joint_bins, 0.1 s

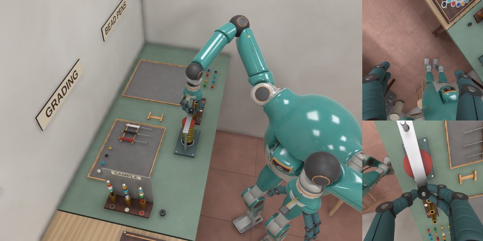R joints 63 133 -52 129 117 -70 76, 294 -442 187, 0 -1 -100, 54 -84 0, 16, tips 0 -16 144, 12 17 146, -12 16 146. L joints 142 72 -80 87 -56 115 -36, 431 218 444, 0 0 -100, 0 -100 0, 126, tips 0 75 145, 12 -74 147, -12 -74 147. Torso joints 436. Base. Camera 878 341 1222, -37 -55 -75, -84 54 2

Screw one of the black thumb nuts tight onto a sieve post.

128 128 128 128 128 128 128 3 128 118 136 128 137 133 128 138 134 128 128 128 128 128 128 128 255 128 128 128 128 128 128 128 128 128 128 128 128 128
